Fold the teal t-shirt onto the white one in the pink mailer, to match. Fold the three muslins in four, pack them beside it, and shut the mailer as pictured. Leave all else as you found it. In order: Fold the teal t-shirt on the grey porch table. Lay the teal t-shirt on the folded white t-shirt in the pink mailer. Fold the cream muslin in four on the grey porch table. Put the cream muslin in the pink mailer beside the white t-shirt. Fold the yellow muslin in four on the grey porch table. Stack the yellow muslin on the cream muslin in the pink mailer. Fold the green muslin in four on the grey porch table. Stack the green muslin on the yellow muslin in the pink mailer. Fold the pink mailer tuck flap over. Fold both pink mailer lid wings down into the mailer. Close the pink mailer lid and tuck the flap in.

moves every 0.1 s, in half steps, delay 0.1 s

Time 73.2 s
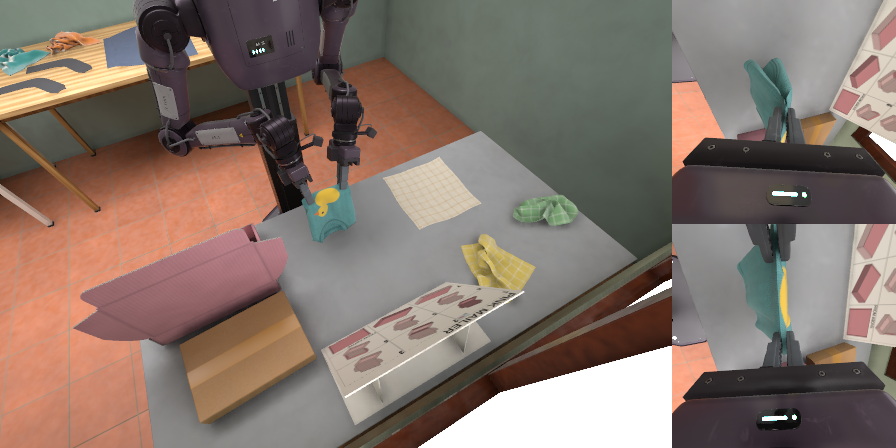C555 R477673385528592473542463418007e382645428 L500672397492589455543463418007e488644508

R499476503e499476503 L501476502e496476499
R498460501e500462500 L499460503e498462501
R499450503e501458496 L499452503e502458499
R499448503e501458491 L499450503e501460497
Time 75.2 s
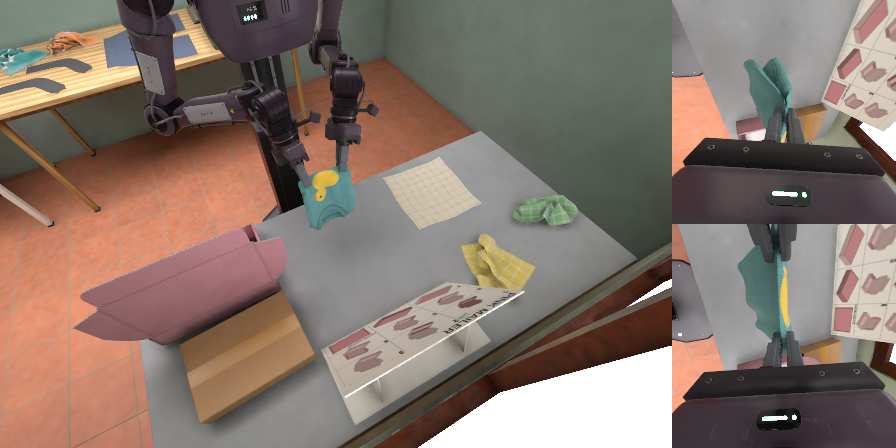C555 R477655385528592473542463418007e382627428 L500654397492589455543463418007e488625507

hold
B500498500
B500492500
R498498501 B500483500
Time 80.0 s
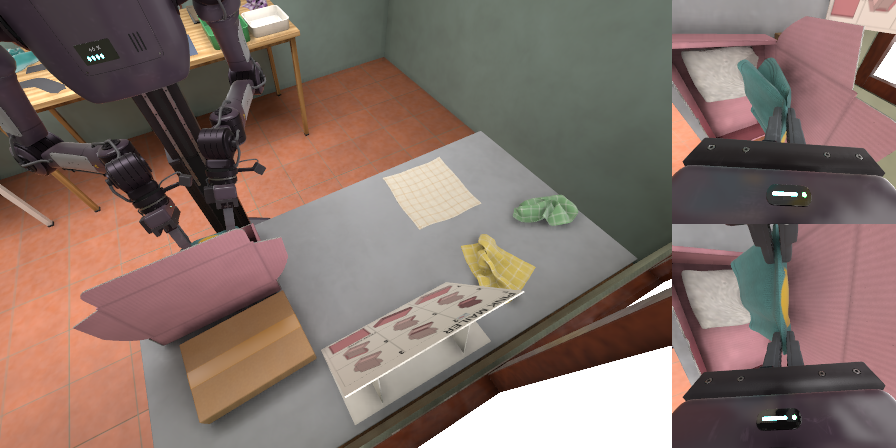C555 R409660337536584458539446425007e311627396 L432659348500581441539446425007e431627470

R510526475490500495500 L510526475489500493500e515500495
R510528479492500496500 L510528479492500496500e502502495
R509534484494500496500 L507536485495500498500
R508540486495500498500 L508540486495500498500
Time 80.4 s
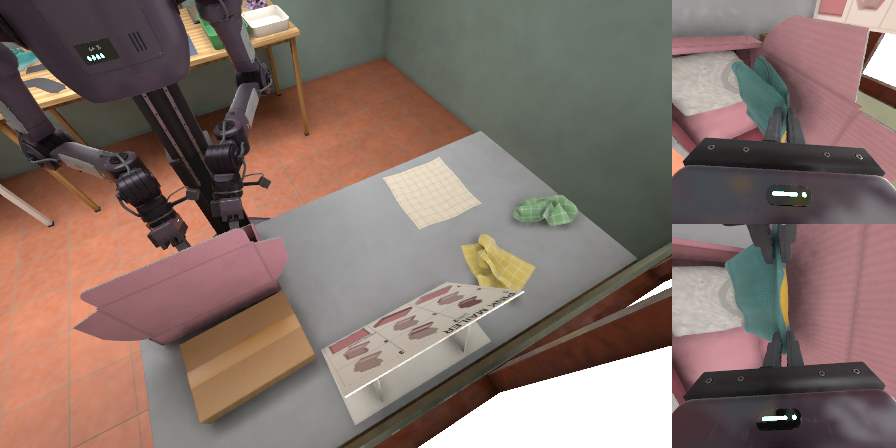C555 R412666331539579452537439430007e313628399 L435665342503576435536439430007e435627468

R506544487495500498500e506502500 L507544489
R505544490e504500499 L505544492497500499500
R502538493 L504536494497500499500
R501526497 L503526497497500499500
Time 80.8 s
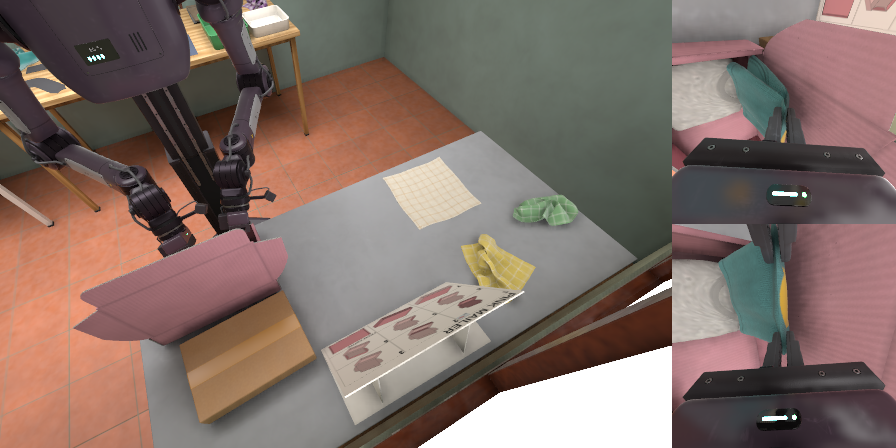C555 R414676328540577450536436432007e315628400 L436675339504574433536437431007e436628466

R500514500 L500514500
R499504503497500499500
R499498503
hold
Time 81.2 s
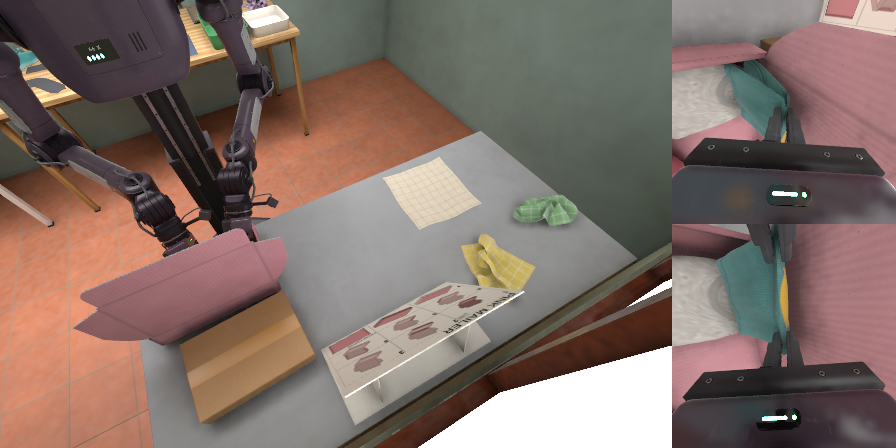C555 R414680327540576449535436432007e316628400 L437679339504574433535436432007e436628466

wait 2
R500498500
hold
R501498502
hold
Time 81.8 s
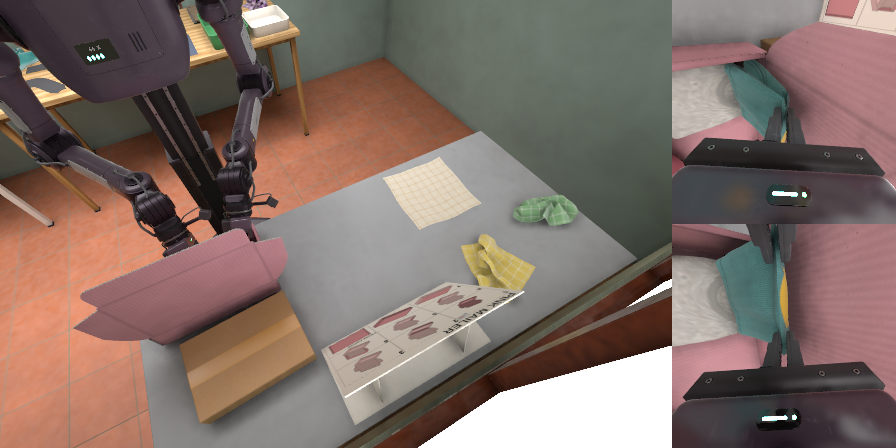C555 R414680327541576449535436432007e316628400 L437679339504574433535436432007e436628466

hold
hold
R498512507 L498512505
R496522512 L496522512
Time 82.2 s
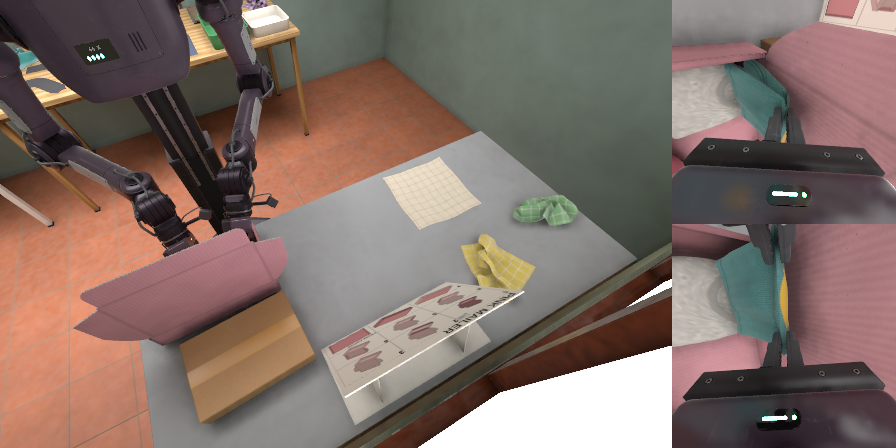C555 R415680327541576449535436432007e316629400 L437679339504574433535436432007e436628466

R492520518500500500500 L492520520500500500500
R489514523503500501500 L489514523503500501500
R485510529505500502500 L486510526
R483508530505500502500 L485508529505500502500
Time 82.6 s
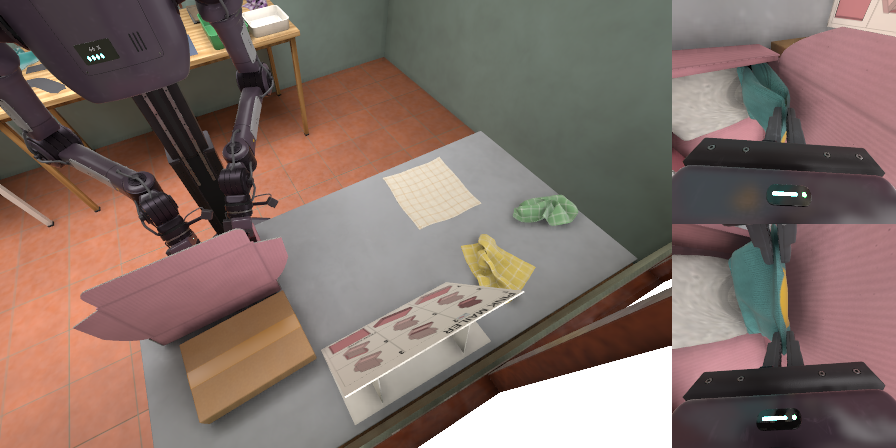C555 R413684331540577450536437431007e315628402 L435683343504575434536437431007e436627468

R485510529505500502500e486496507 L485508529505500502500
R487512528505500502500e487498505 L486510526505500502500
R487512524505500502500 L487514524505500502500
R487514522505500502500 L487516524505500502500
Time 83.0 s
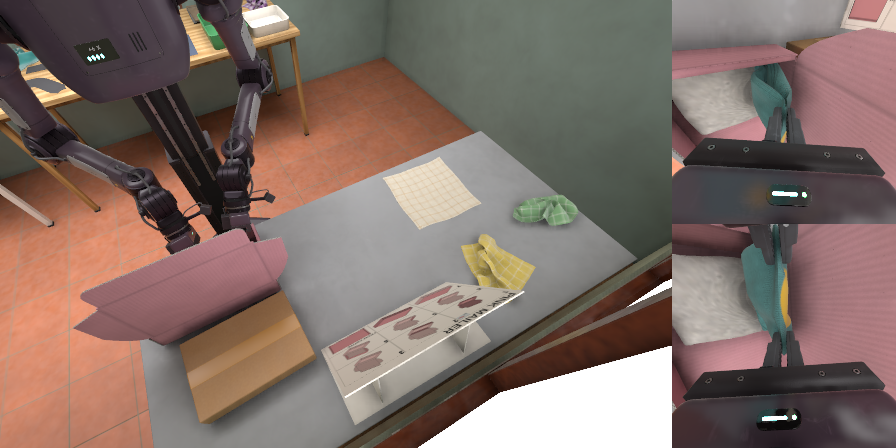C555 R410687337538580454537441429007e312627404 L432686349502577437537440429007e435626472

R489518521505500502500 L489518523505500502500
R489518523505500502500 L489518523505500502500
R489520521505500502500 L489520521505500502500e488496509
R489522521505500502500 L489522521505500502500
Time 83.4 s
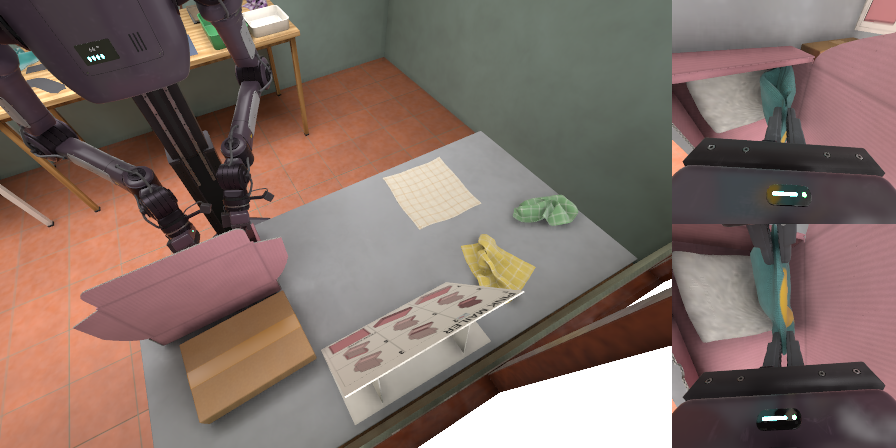C555 R407690342537582457539444426007e310627407 L429690353501580440538444426007e434626474

R490522521505500502500 L490522521507500502500
R490520521507500502500 L490520521507500502500
R490522521507500502500 L490522519505500502500
R490524521507500502500 L490524519505500502500
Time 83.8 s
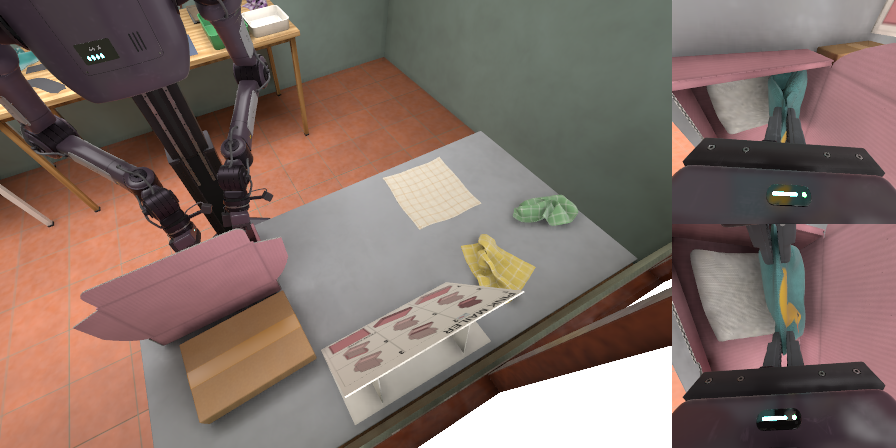C555 R405695346535585461540449424007e310626409 L427695358499583444539449424007e433625475

R490522521507500502500 L489522521507500502500
R488522519505500502500 L489522521508500504500
R488522519506500504500 L490522521508500504500
R490522521508500504500e498500501 L490522521508500504500
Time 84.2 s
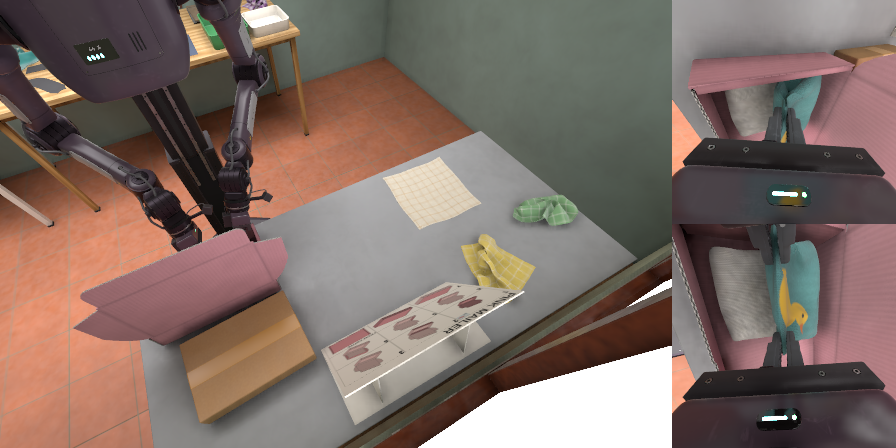C555 R403701350534587465541453422007e310626411 L425700362497585448541453421007e432625476

R489520523510500503500 L489520521510498503500
R487520522510500505500 L489520523510498505500
R487522524513500506500 L488522526511500507500
R488522526513500506500 L486524526513502506500
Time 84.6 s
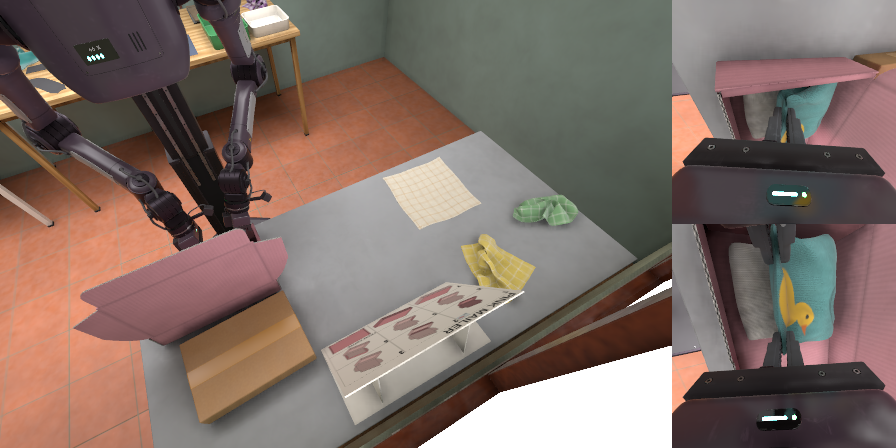C555 R400705355530591472542460418007e310626412 L423705367495589454543460419007e431625476

R486522526514500508500 L486522526515500505500
R488520526514500508500 L487520524514500508500
R490516521513500506500 L490516521511500507500
R493512515510500503500 L493512515508500504500
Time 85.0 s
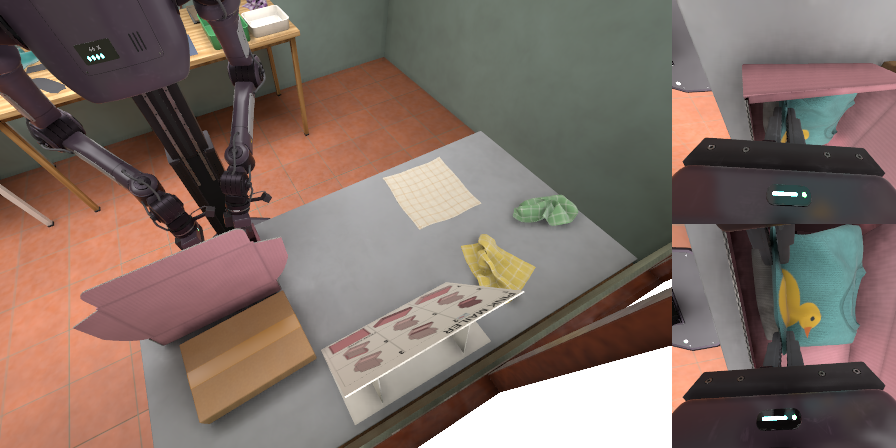C555 R398710360526595481544471415007e312626414 L420709372490592463544471415007e428625476

R495508508505500502500 L495506508505500502500
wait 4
R499500503
hold
hold
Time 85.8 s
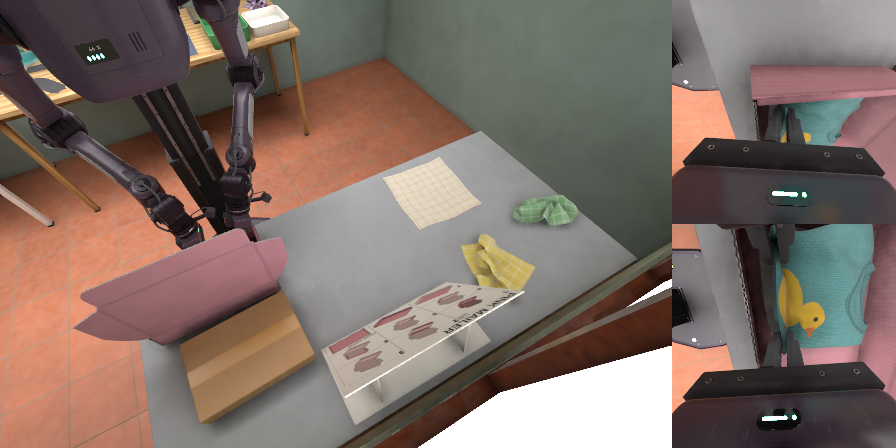C555 R397711362524596484544474414007e313626415 L419710373489593466545474414007e428625475

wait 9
R500498500500500500513 L500500500500500500513
R501496497 L502498499
L502496499
R500498500 L500496500
hold
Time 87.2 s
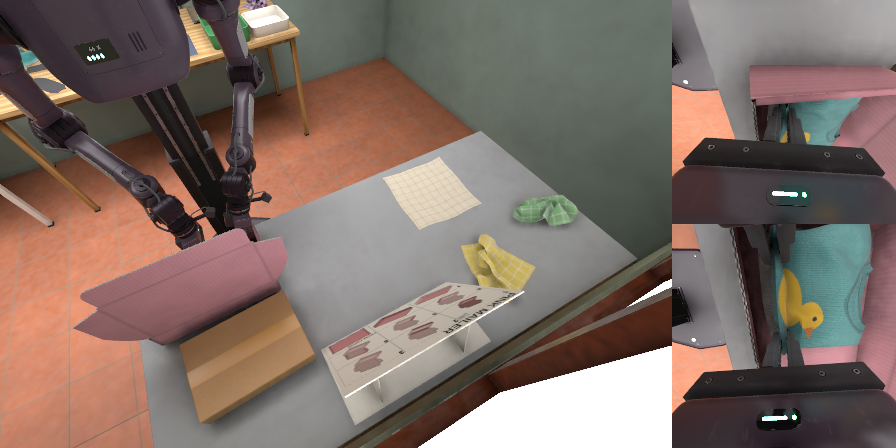C555 R397711361524596484544474414014e313626415 L419710373489593466545474414016e428625475

R500496500 L498498501
hold
hold
hold
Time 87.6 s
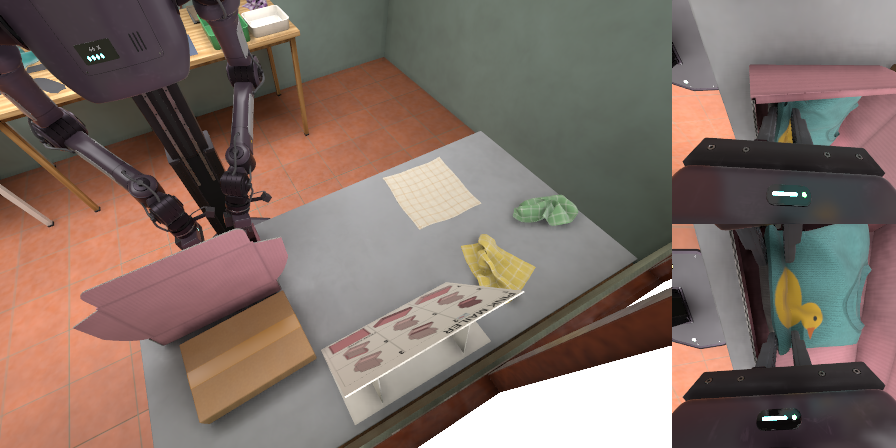C555 R397710361524596484544474414020e313626415 L419710373489593466545474414020e428625475

hold
R499496503 L499494503
R498490505 L499490504
R496484506 L498484505e493496509
R496478508500500500503 L496478508500500500503
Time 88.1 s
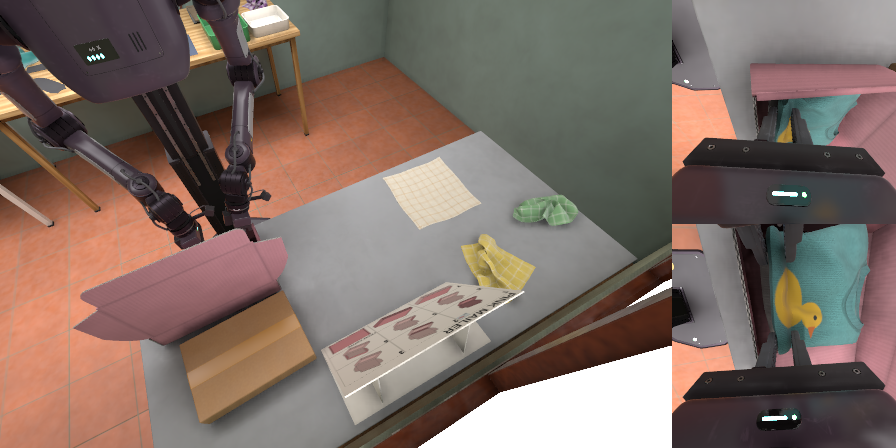C555 R397709362524596484544475414020e312626416 L419708373489593466545474414020e428625476

R496474508 L494474506
R495470508500500500508 L495470510502500499508
R493460509e477494500 L496460512
R487448511503500501506 L499448515504500499506
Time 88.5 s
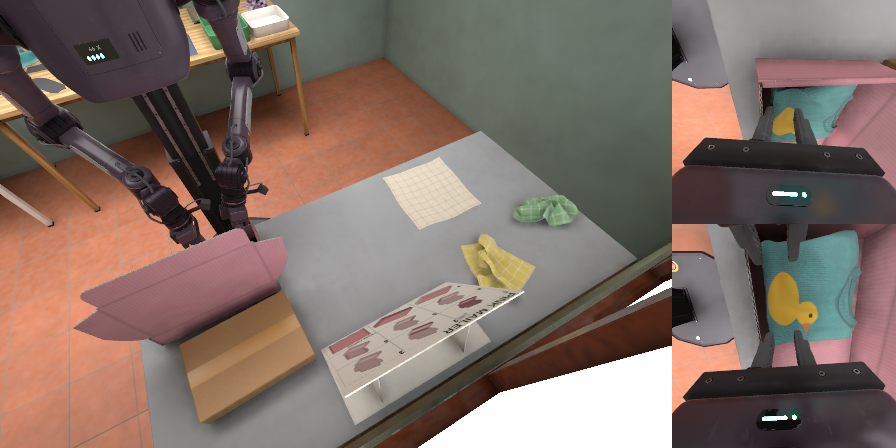C555 R396703363524596484544475414028e309625417 L418702375489594466545475414028e427624479

R483436511503500503500 L501436521506500498500
R479432512505500502506 L502432523508498497506
R481440511505500502500 L504440522508498497500
R486454507 L504454516506500498500
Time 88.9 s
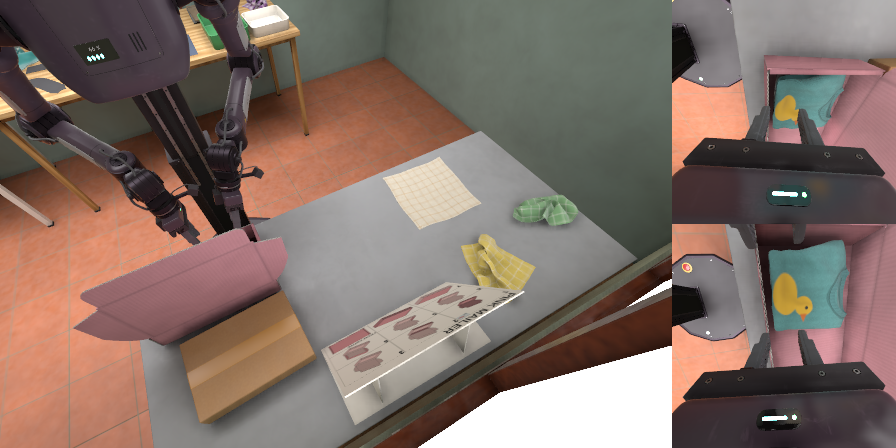C555 R392689366523596487545478413040e304622419 L419688379491595470545478414040e427621484

R492474503503500501500 L501474508
hold
L500500500
hold
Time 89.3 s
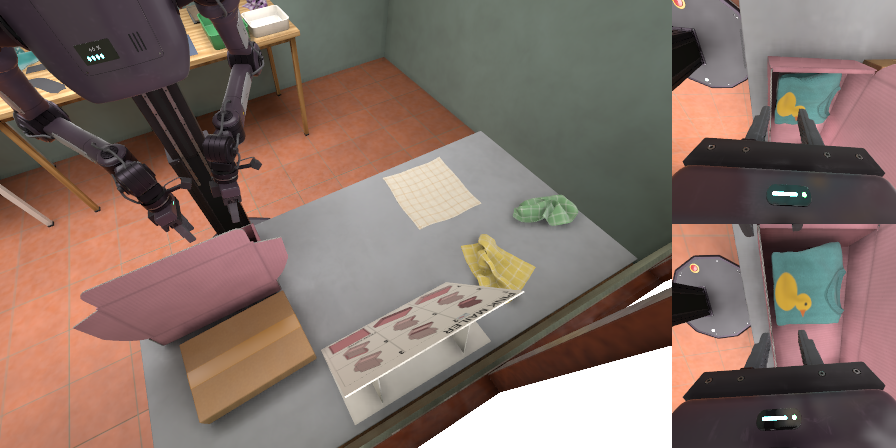C555 R390684366522597489545479413040e302621420 L419683381491596472545479413040e428620486

hold
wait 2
R500502500
hold
hold
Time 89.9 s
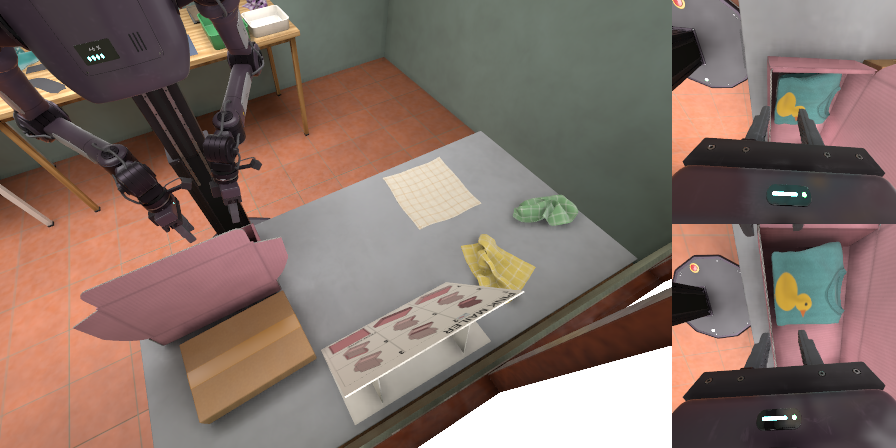C555 R390684366522597489545479413040e302622420 L419683381491596472545479413040e427620486

hold
R503508478501500502497
R504520452501500502495
R506526436501500504500
R507530431501500504495
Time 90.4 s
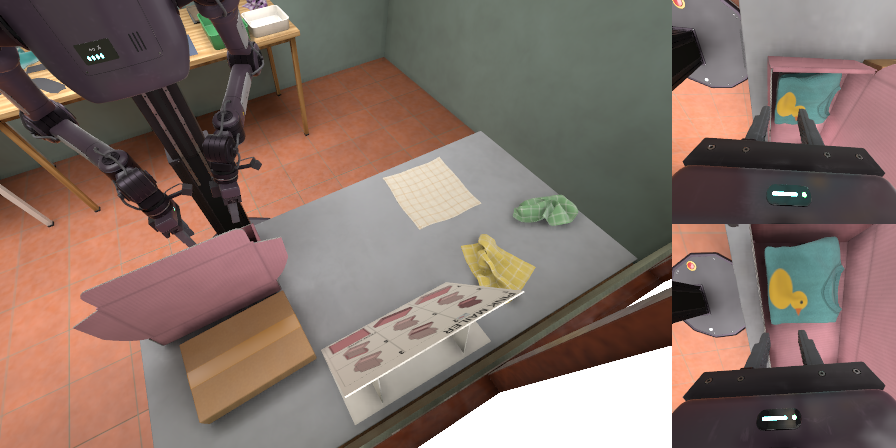C555 R391686361521597489545480413038e308623421 L419683381491596472545479413040e427620486

R507532427501500504500
R506534428501500504500
R507536431
R508536440501502502496e539512456
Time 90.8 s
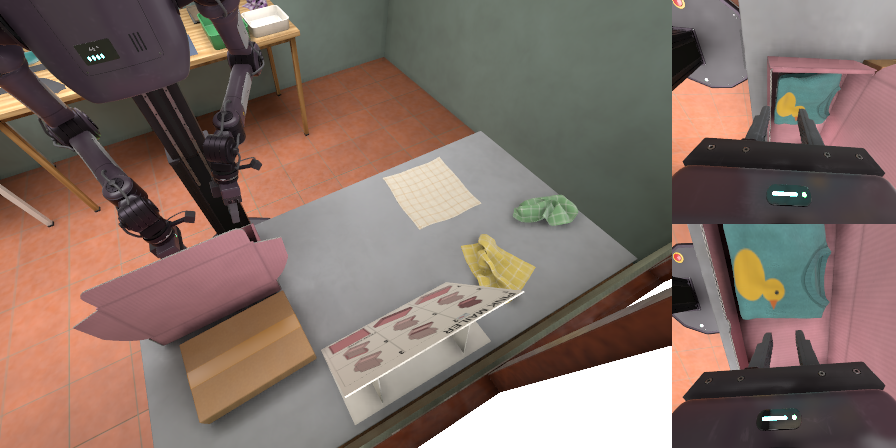C555 R393694345518598491546483413033e322628415 L419683381491596472545479413040e428620486

R506534453e527508458
R503534463501500502500
R506536475
R507538485
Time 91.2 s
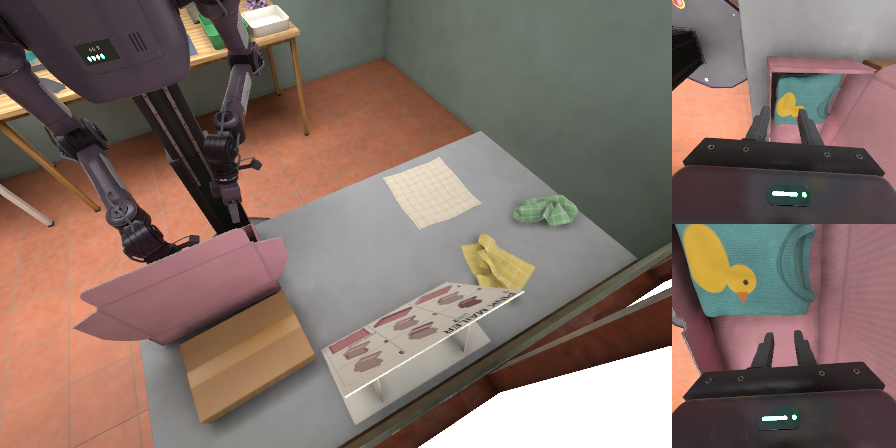C555 R394702334516598491546485412029e329629407 L419683381491596472545479413040e428620486

R507540489
R505540490
R501538491
R502534493
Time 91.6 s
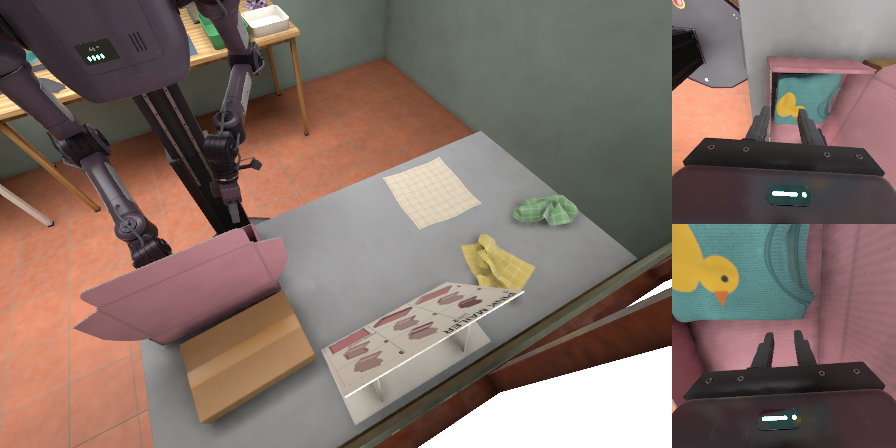C555 R396711330516598492546485412029e333630402 L419683381491596472545479413040e428620486

R502524495
R501516497
R503508501
R506502506
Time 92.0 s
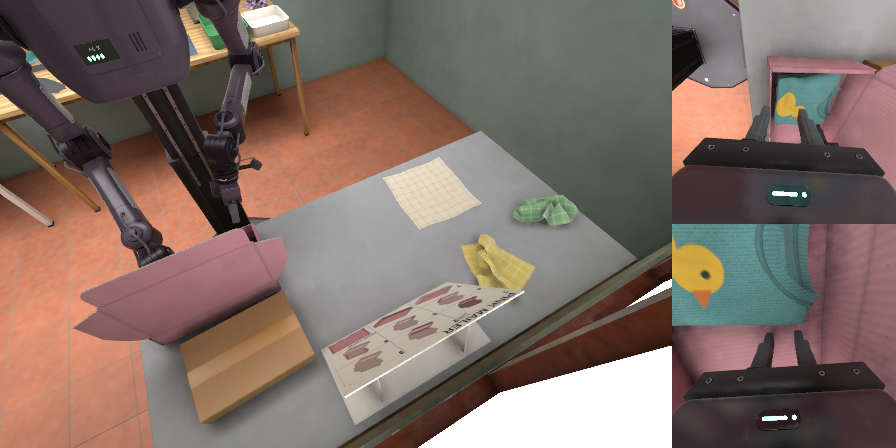C555 R397717329516598491546485412029e335630399 L419683381491596472545479413040e428620486

R512498509
R516498509
R519498510
R519498510
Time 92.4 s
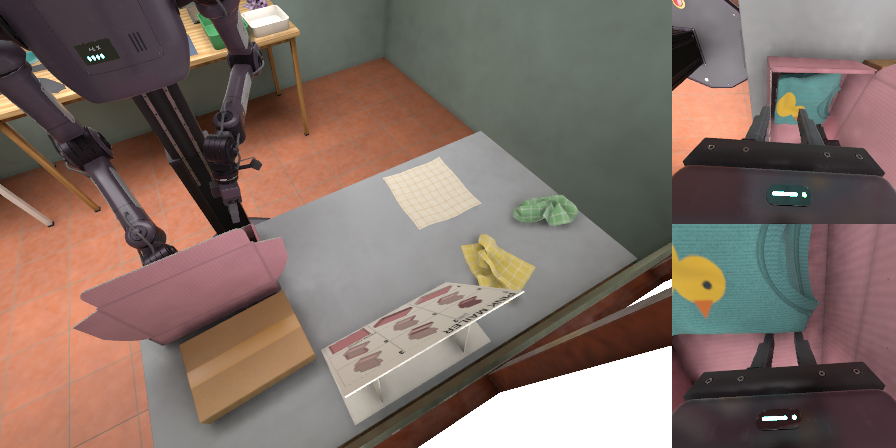C555 R399717330516598491546485412029e336630399 L419683381491596472545479413040e427620486

R516496509
R514494510
R512490509
R506488506
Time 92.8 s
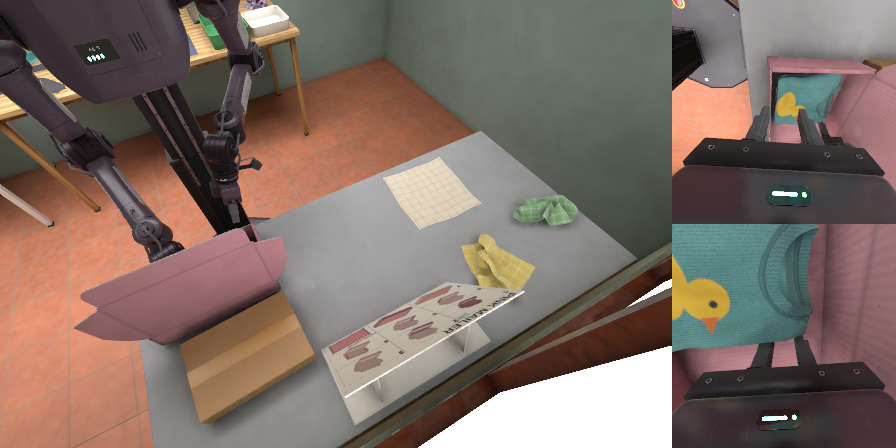C555 R403717332516598491546485412029e337630399 L419683381491596472545479413040e427620486

R496486501
R489486498
R483482494
R483478494
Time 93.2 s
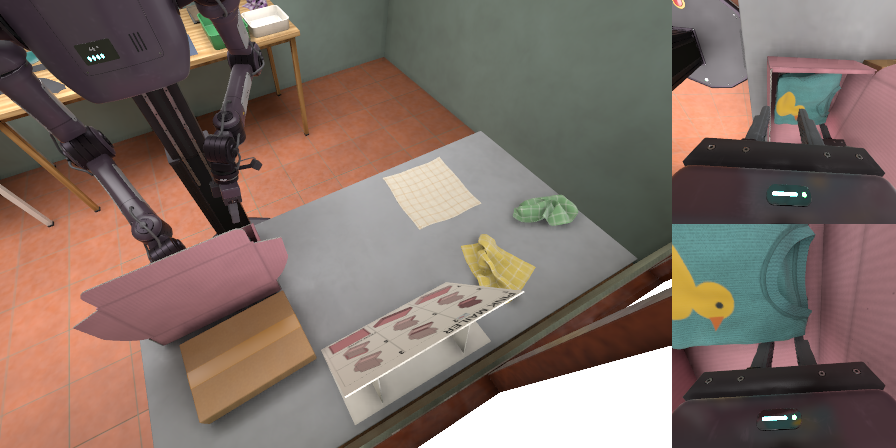C555 R403714332516598491546485412029e336630400 L419683381491596472545479413040e427620486

R484470504
R486462514
R482450521
R479440529
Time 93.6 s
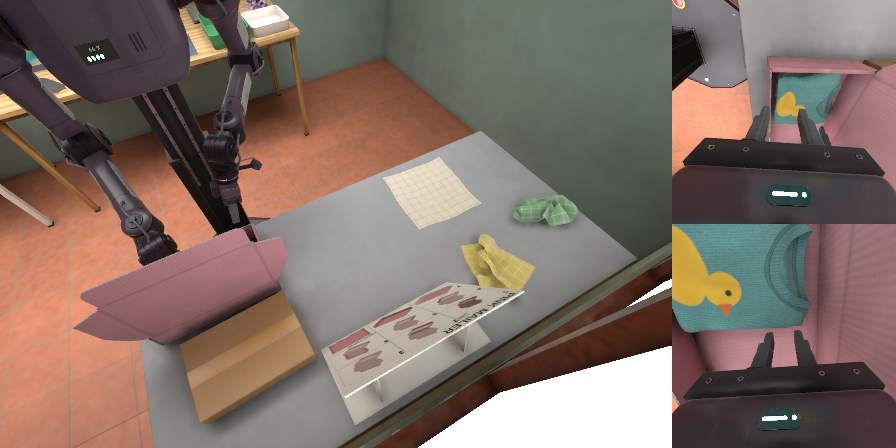C555 R399707333517598491546484412029e333630403 L419683381491596472545479413040e427620486

R478438534
R480440533
R485450529
R487464522
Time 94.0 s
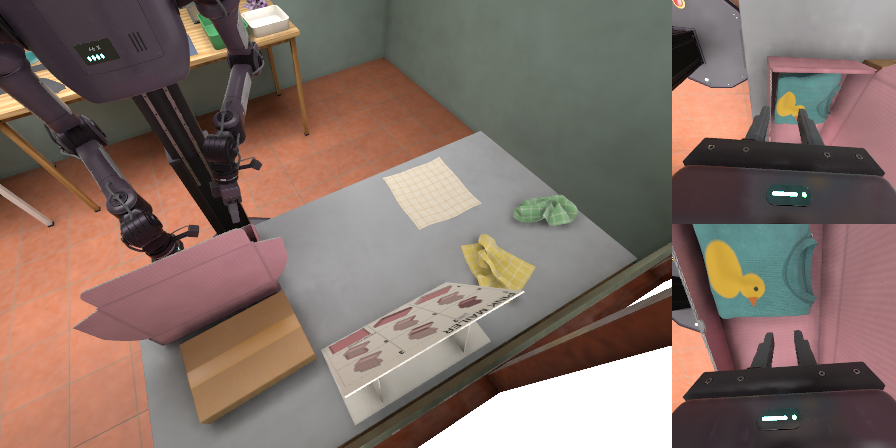C555 R395694339517598491546484412029e326629411 L419683381491596472545479413040e427620486

R492482514
hold
hold
R500500500
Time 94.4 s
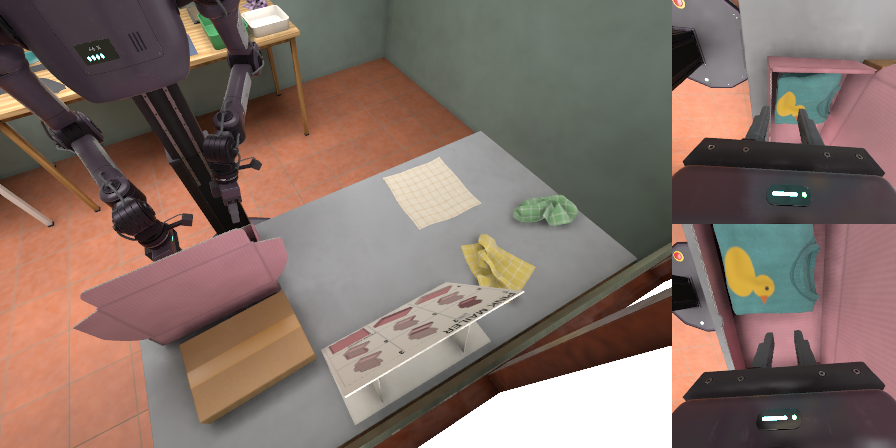C555 R393689342517598491546485412029e323628413 L419683381491596472545479413040e427620486

B500501500
B500503500
B500508500
B500513500
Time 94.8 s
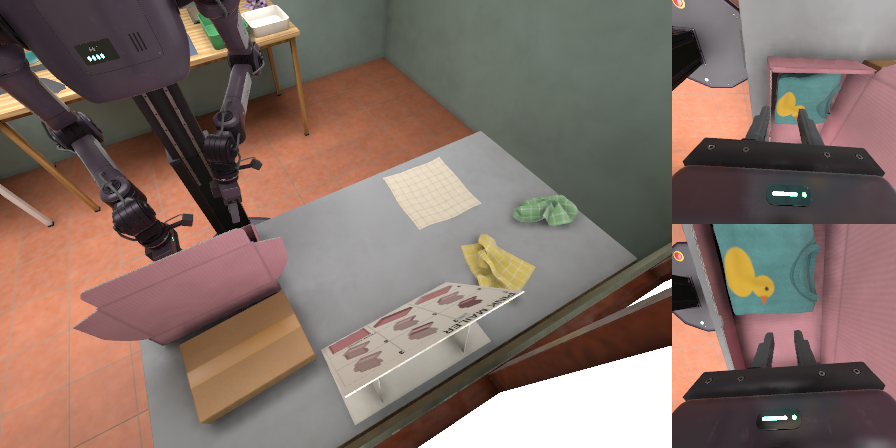C555 R394689342516598491546485412029e324628414 L419683381491596472545479413040e428620486

B500519500
B500524500
B500529500
B500533500
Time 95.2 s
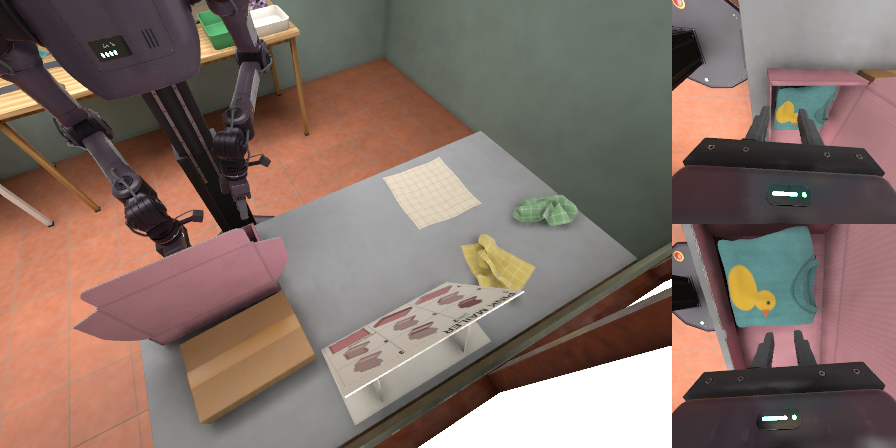C555 R400689346517598491546485412029e331628417 L426683385491596472545479413040e435620490

B500538500
B500542500
B500546500
B500550501
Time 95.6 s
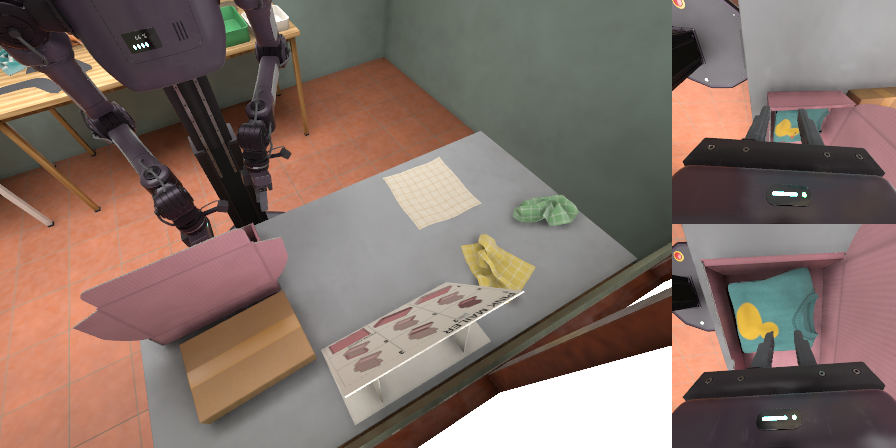C555 R415689353517598491546485412029e346628425 L441683392491596472545479413040e450620497

B499553501
B499556500
B500559500
B500561500
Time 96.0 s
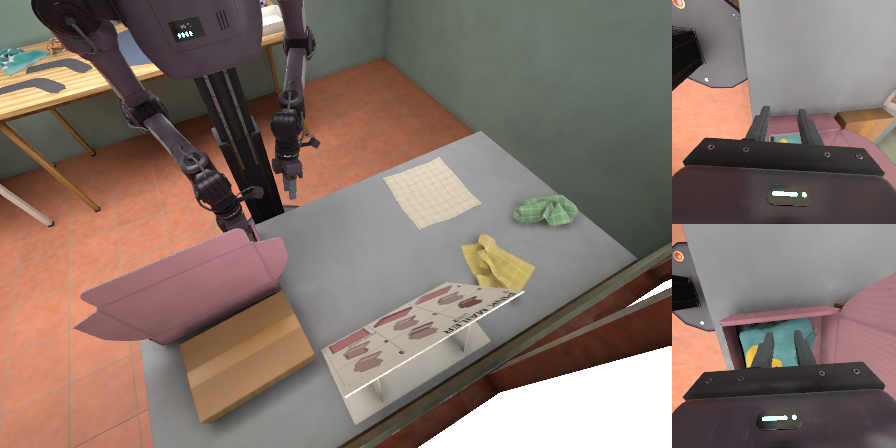C555 R436689364517598491546485412029e367628435 L462683403491596472545479413040e471620508

B500562500
B500564500
B500565500
B500565500
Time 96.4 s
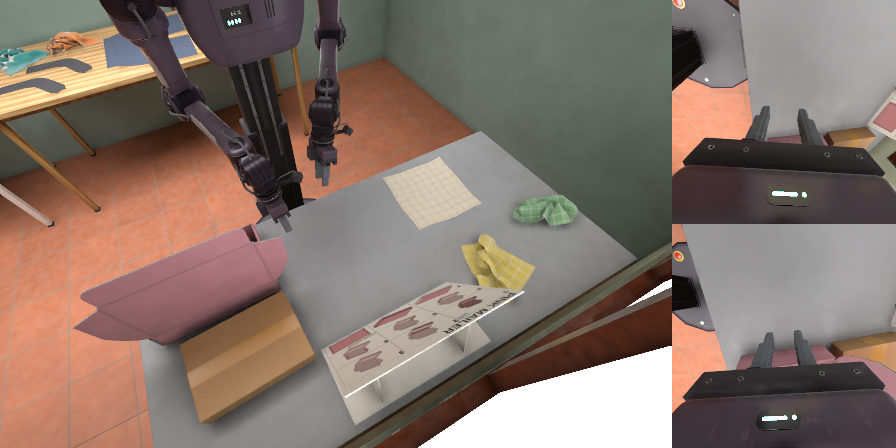C555 R461689377516598491546485412029e391628448 L487683416491596472545479413040e495620521

B500565500
B500565500
B500564500
B500563500
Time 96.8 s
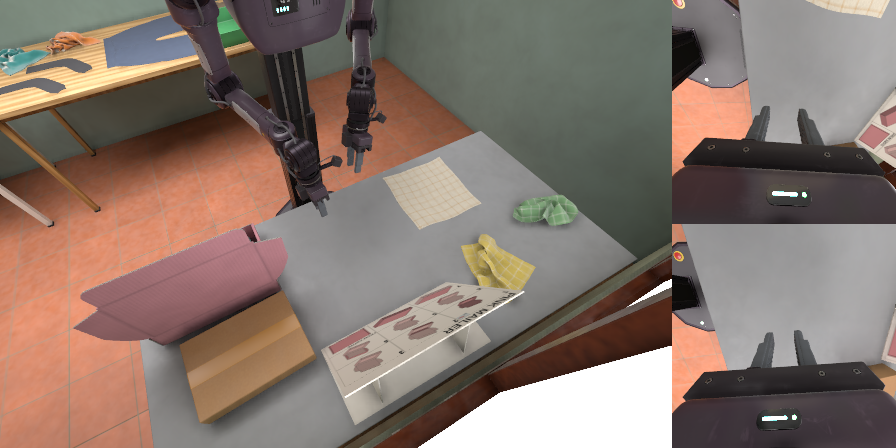C555 R487689390516598491546485412029e417628461 L513683429491596472545479413040e521620534

B500561500
B499559501
B499556501
B500553500
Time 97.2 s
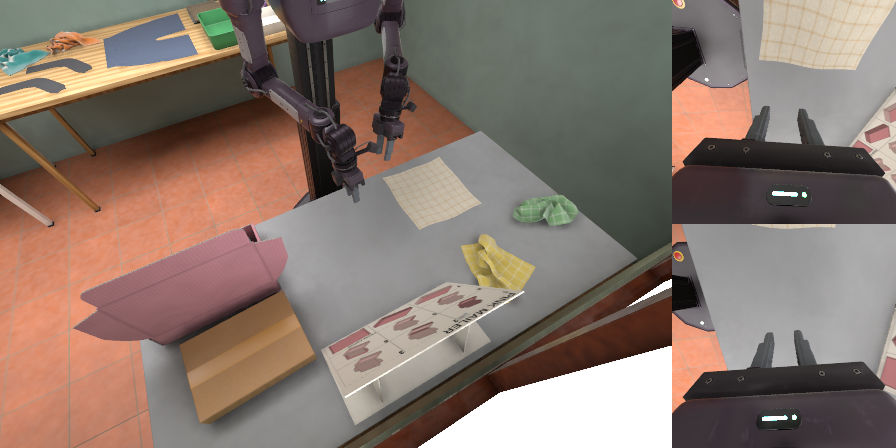C555 R512689403516598491546485413029e442628474 L537683442491596472545479413040e546620546

B500550500
B500546500
B500542500
B500538500
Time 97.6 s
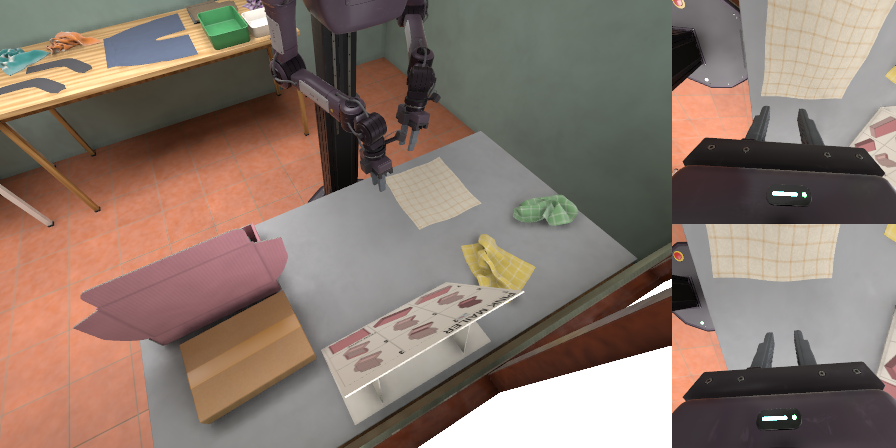C555 R532689413516598491546485413029e462628484 L558683452491596472545479413040e565620557

B500534500
B500529500
B500524500
B500518500
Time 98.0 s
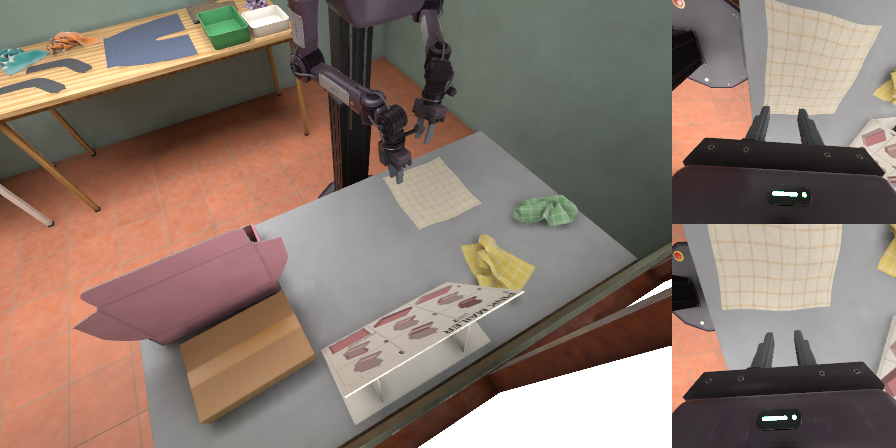C555 R546689420516598491546485413029e475628491 L571683459491596472545479413040e579620564

B500513500
B500508500
hold
hold
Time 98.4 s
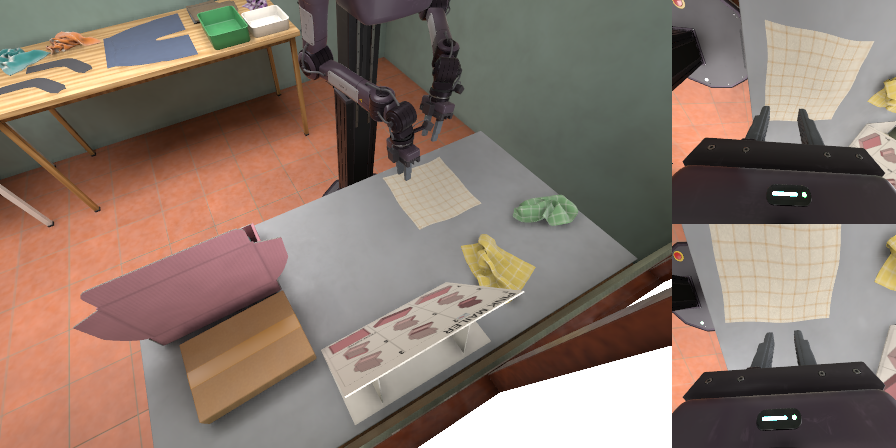C555 R551689423516598491546485413029e481628494 L577683462491596472545479413040e585620567

L501500497
R503496501501500504500 L524500489508500497500
R508490504505500509503 L550500480513498495497
R509486501506500511500 L569500468519498495500
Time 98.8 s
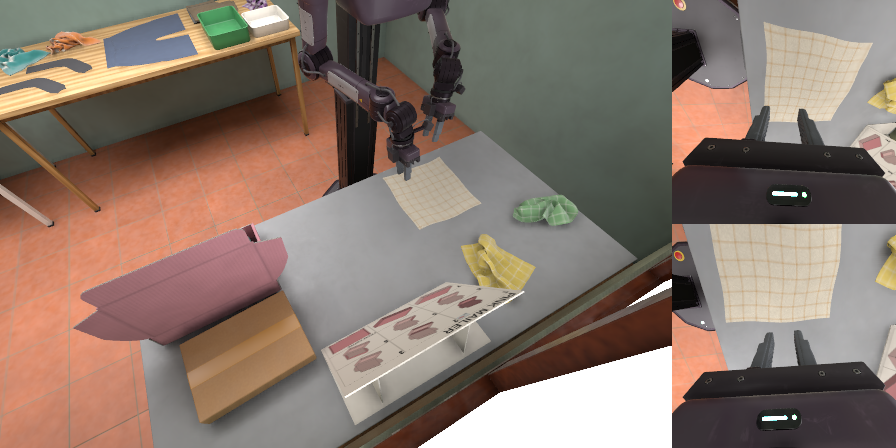C555 R551689423515598492546486412029e481628493 L579683461492596474545480413040e583622565

R509486501507500512505 L578502463523498494500
R508486504507500514500 L579500460523498492500
R508486504507502512500 L578500463523498492500
R508488504505502509500 L564500472519498493500
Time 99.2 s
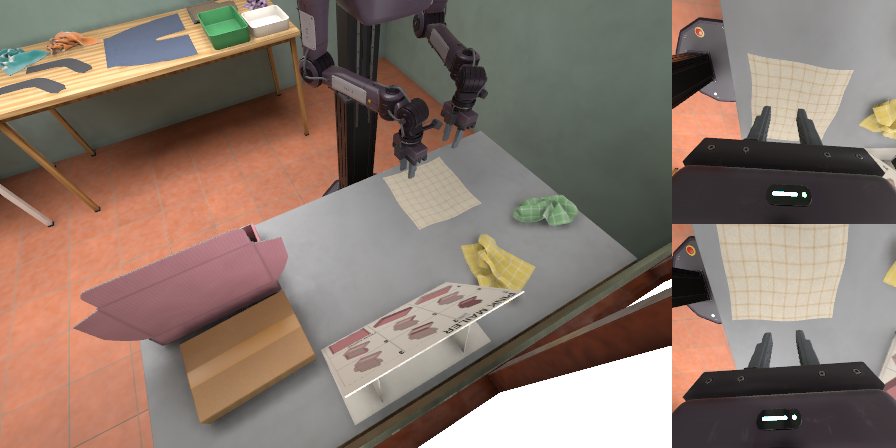C555 R553686423506600497547495412034e482630485 L595684453497599490546492411037e580628547

R505490502505500507500 L546498481511498496500
L524498491505498496500
R499496503501500502503 L506498498501500497500
L499500503
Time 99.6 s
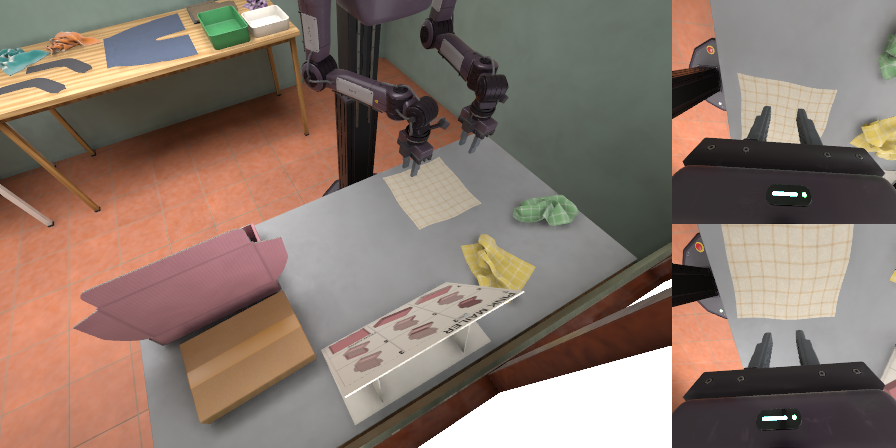C555 R555684423500600500547500412034e484630481 L606684448500600500547500412037e584630535

R499500503
hold
hold
hold
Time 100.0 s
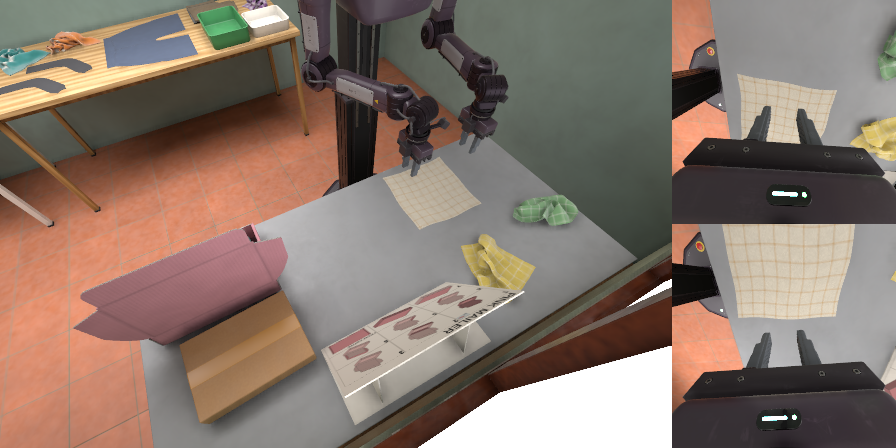C555 R555684424500600500547500411037e484630480 L606684448500600500547500412037e585630535

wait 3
R500508500e500510500 L499508503e500510500
R501524502e500526500 L499524503e500526500
R499540503e498538501 L499540503e500538500
R499548503e498542501 L498548501e502542499
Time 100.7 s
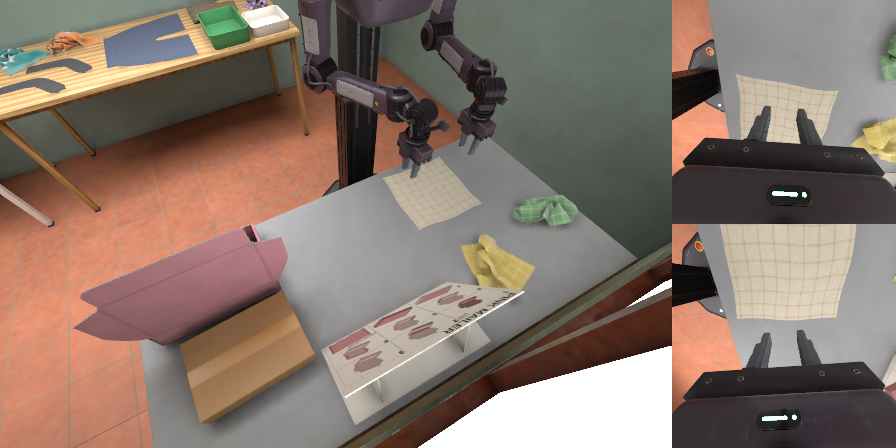C555 R555686424500600500547500411037e485632480 L606686448500600500547500412037e585632535

R498550501e501542502 L500550500e502542499
R498544501e501542502 L501544502e502542499
R499540503e498542501 L499540503e500542500
R499534503e497542499 L499532503e498542501
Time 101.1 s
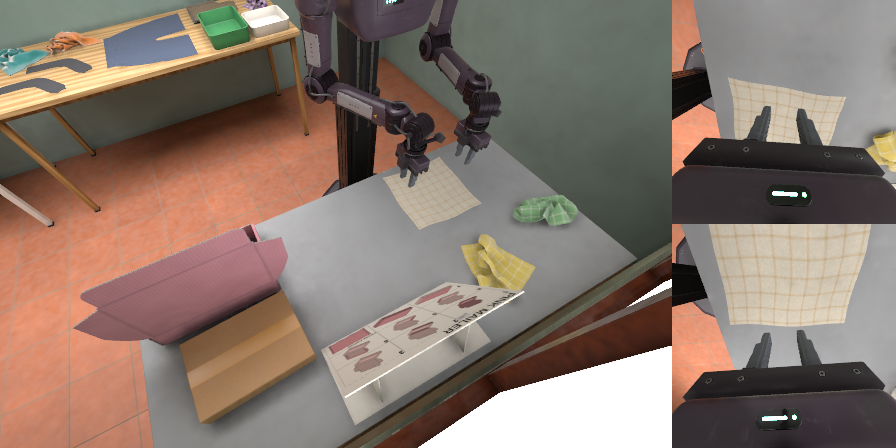C555 R555697424500600500547500412037e485642480 L606697448500600500547500412037e585642535

R499520503e497534499 L499518503e497534499
R500504500 Le497514499
L498500501
hold
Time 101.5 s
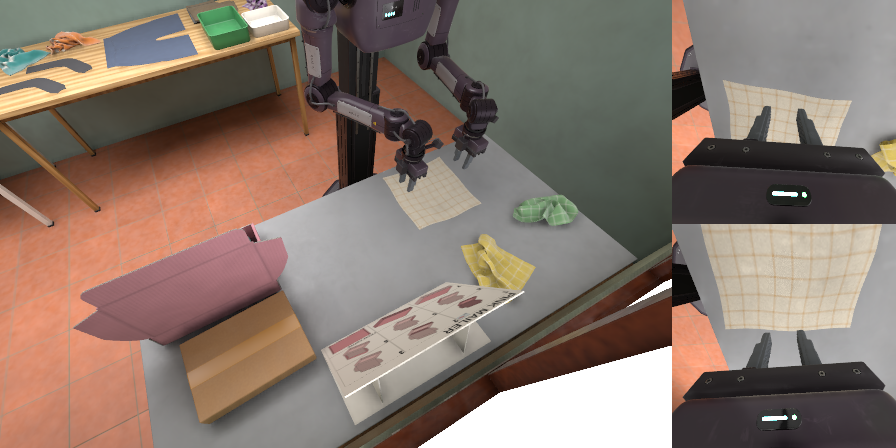C555 R555702424500600500547500411037e484649480 L606702448500600500547500412037e585648535

hold
R499500503
R498508501 L499508498
R497522499500504500500 L498522494500504500500
